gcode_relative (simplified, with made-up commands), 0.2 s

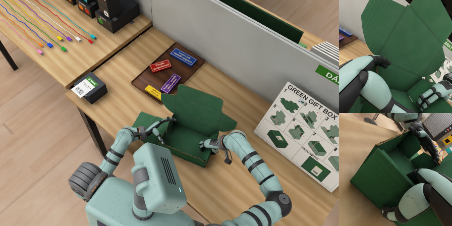R 496 -54 24, 0 4 -100, -7 100 4, 34, tips 13 18 103, 18 64 105, 4 65 104. L 472 126 86, 8 -99 -12, -99 -7 -7, 81, tips 20 25 95, 18 -103 95, 6 -106 95. Base. Camera -116 -202 1356, 45 26 -85, 48 -88 -1

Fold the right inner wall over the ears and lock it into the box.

T1 G91 G1 X0.1 Y-2.7 Z-0.6 A0.4 B0.2 C0.0 S13.0
T1 M100 (thumb) 0.1 3.6 -0.6
T1 M100 (index) 0.0 -3.0 -0.6
T1 M100 (middle) 0.0 -2.4 -0.2
